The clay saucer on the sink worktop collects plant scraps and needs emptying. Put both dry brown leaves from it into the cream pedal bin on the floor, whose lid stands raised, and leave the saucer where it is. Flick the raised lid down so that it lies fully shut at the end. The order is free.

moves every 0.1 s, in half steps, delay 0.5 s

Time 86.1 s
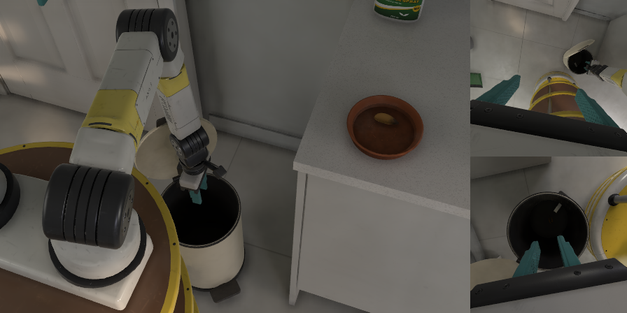C556 R457863467500600501469501405036e447704467 L379707494500600500593500464110e348610416

R532398492
R532398492
R535398491
R535400491
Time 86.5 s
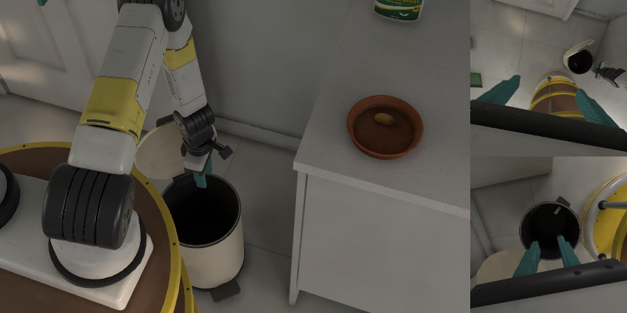C556 R463839466500600501469501405036e456681462 L379707494500600500593500464110e348610416

R537400491
R538400491
R539402490
R541402488
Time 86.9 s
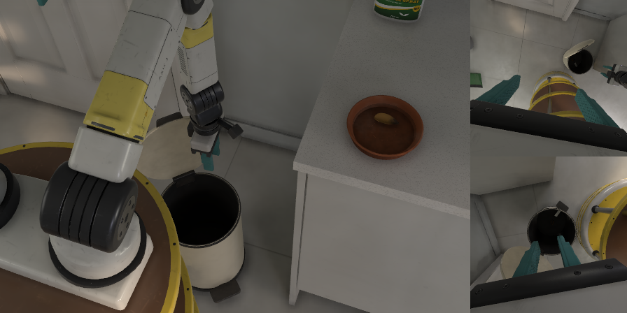C556 R470817464500600501469501405036e471659447 L379707494500600500593500464110e349610416

R543402488
R547404489
R549408488
R554410486
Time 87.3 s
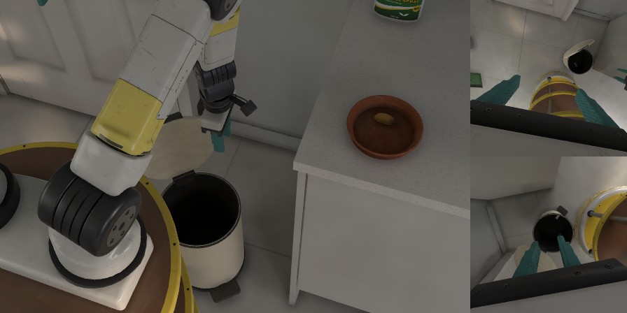C556 R479794463500600501469501405036e483644425 L379707493500600500593500464110e349610416

R556410485
R562414484500500500500
R569420483
R573428480
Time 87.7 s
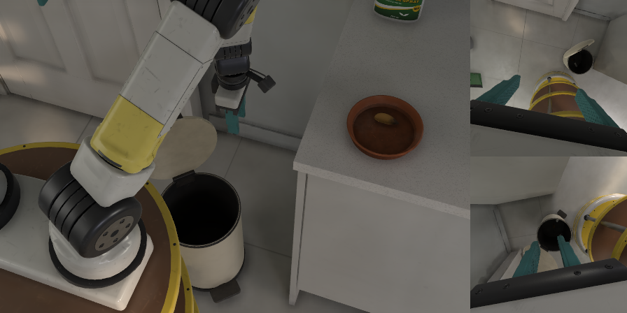C556 R489773460500600501469501405036e485633405 L379707493500600500593500464110e349610416

R580436476
R587446473
R591456472
R596468470
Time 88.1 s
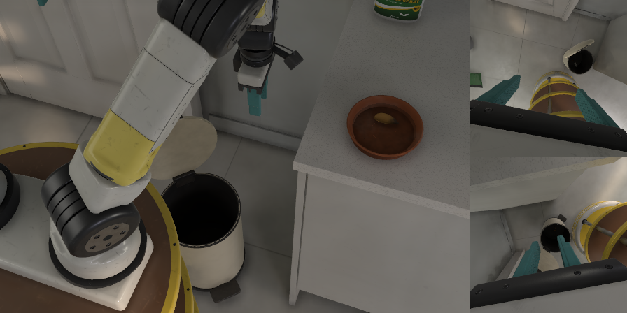C556 R502753457500600501470501405036e483626392 L379707493500600500593500464110e349610416

R598478469
R599486467
R599490467
R596494469
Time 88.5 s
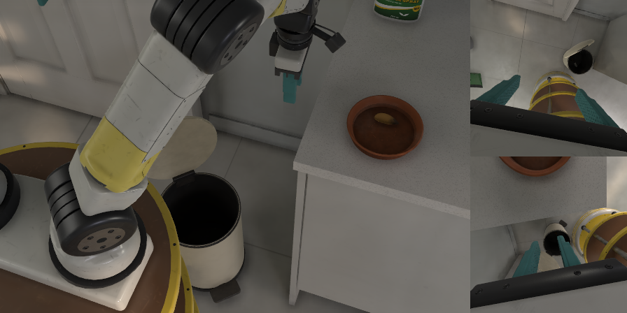C556 R521740452500600501470501405036e484626385 L379707493500600500593500464110e349610416

R586498470
R564500476
R540500486
R520498494
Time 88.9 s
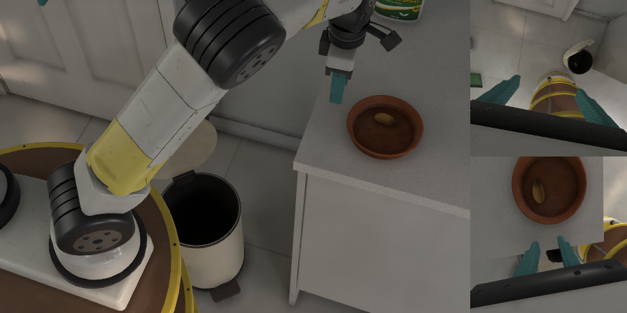C556 R543736445499600501470500405036e493631383 L379707493500600500593500464110e349610416

R505498497
hold
hold
hold
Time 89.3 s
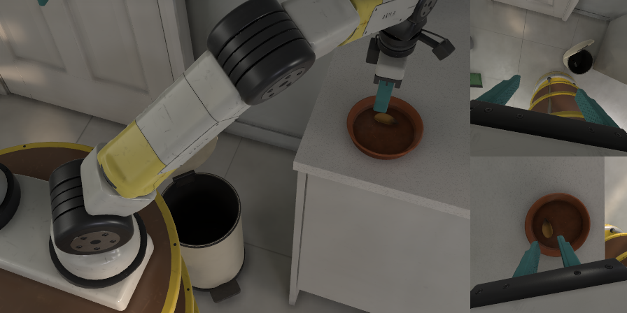C556 R560736440499600501470500405036e500638383 L380707493500600500593500464110e349610416

hold
R496496499
R494496499
hold
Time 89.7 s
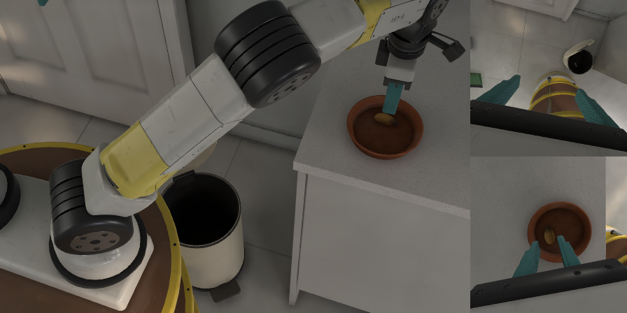C556 R562736439500600500469500405036e500638383 L380707493500600500593500464110e349610416

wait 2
R498514500
R498534500500498500500
R498552498500496500500
R498558498
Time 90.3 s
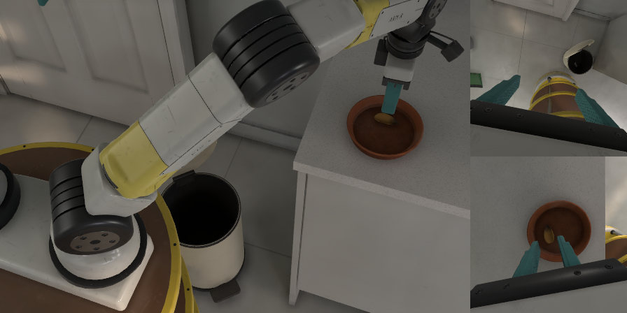C556 R561735439500600500470500405036e499638383 L380707493500600500593500464110e349610416

R498548498
R498530500
R496512499
hold
